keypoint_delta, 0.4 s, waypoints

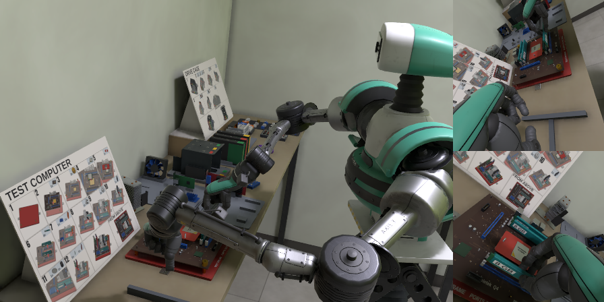R 30 652 1189, -1 100 -1, -95 -1 31, 0, tips 15 39 124, 24 54 125, 6 55 125, -10 42 57, -20 39 54. L -69 598 865, 1 100 0, 15 0 -99, 8, tips 18 -30 107, 18 -64 108, 7 -44 74, -10 -41 66, -22 -39 60. Base. Camera 1565, 3 35 94, 100 -10 0

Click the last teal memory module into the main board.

R500503500496501501504501499t503523490i497487495m499489494r500500499l501500500 L500500500500500505501500496t501500499i500500500m500500500l500499500
